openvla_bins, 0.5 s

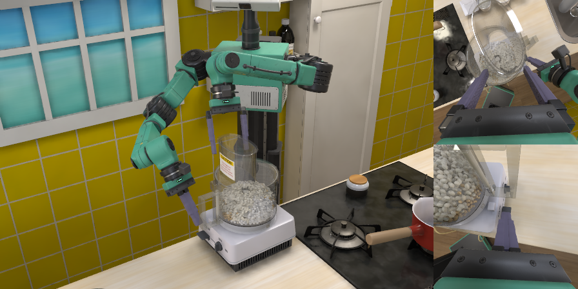R -55 217 1322, 45 89 2, -80 41 -43, 0. L 37 9 1296, 12 99 4, -98 13 -17, 80. Camera 897, -3 -89 -45

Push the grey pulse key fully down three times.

134 141 127 127 129 128 0 132 149 121 128 128 128 255
